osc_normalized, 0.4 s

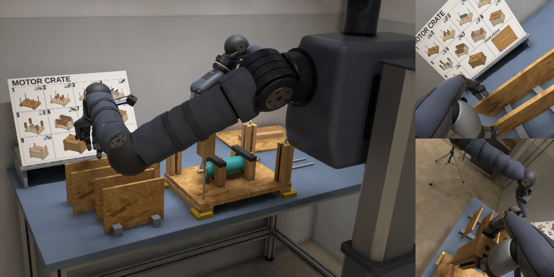R 438 157 321, -3 0 -100, 2 100 0, 26, tips 15 26 123, 23 67 125, 7 68 124, -10 43 56, -22 42 51. L 599 441 200, -1 0 -100, -100 1 1, 58, tips 15 -10 125, 24 -83 126, 6 -83 125, -10 -40 66, -21 -39 60. Base. Camera -695 807 737, 81 -47 -35, -49 -87 4

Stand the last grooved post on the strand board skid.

[0.000, -0.005, -0.043, 0.000, 0.000, 0.000, 0.76, 0.000, 0.000, 0.000, 0.000, 0.000, 0.000, 0.000, 0.000, 0.000, 0.000, 0.000, 0.000, 0.000, 0.000, 0.000, 0.000, 0.000, 0.000, 0.000, 0.000, 0.000, -0.20, 0.000, 0.000, 0.000, 0.000, 0.000, 0.000, 0.000, 0.000, 0.000, 0.000, 0.000, 0.000, 0.000, 0.000, 0.000, 0.000, 0.000, 0.000]
